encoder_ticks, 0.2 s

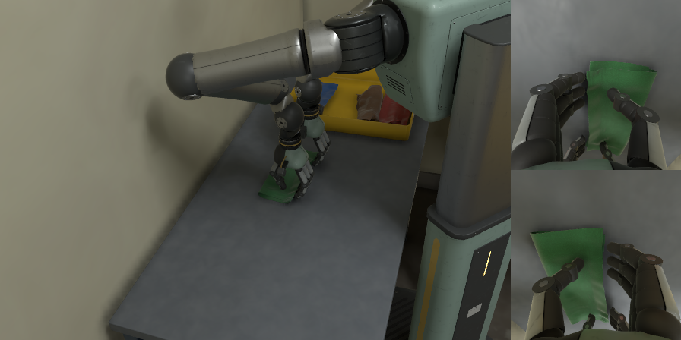R joints 78 -16 -115 75 -66 -6 -36, 390 146 26, 0 0 -100, -78 -62 0, 34, tips 0 -27 145, 23 25 146, 0 24 147, -23 25 146. L joints 75 60 -120 130 -59 -32 12, 289 269 29, 0 0 -100, 78 62 0, 33, tips 0 27 145, 23 -25 147, 0 -24 147, -23 -24 146. Torso joints 820. Base. Camera -732 843 998, 72 -33 -61, -47 -88 -7
2931,1868,744,2902,1292,1974,1637,34,0,-27,145,23,25,146,0,24,147,-23,25,146,2899,2727,688,3523,1371,1681,2181,33,0,27,145,23,-25,147,0,-24,147,-23,-24,146,820,0,0,2048

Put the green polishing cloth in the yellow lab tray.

2923,1865,739,2895,1295,1969,1640,33,0,-27,145,23,25,147,0,25,146,-23,25,146,2886,2715,688,3502,1388,1675,2162,33,0,27,145,23,-24,147,0,-25,146,-23,-24,146,820,0,0,2048
